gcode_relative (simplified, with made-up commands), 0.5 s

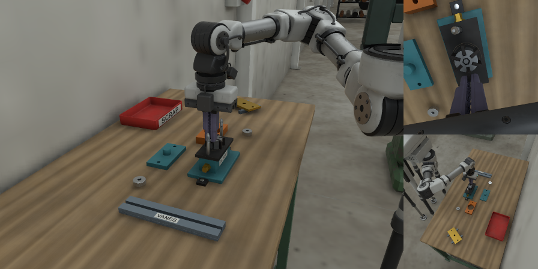R 596 16 980, 0 0 -100, -100 0 0, 4. Base. Camera 347 662 1316, 35 -83 -43, -92 -38 -2

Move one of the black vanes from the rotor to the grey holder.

G91 G1 X-22.9 Y47.9 Z54.0 A-0.1 B0.0 C20.0 S0.4
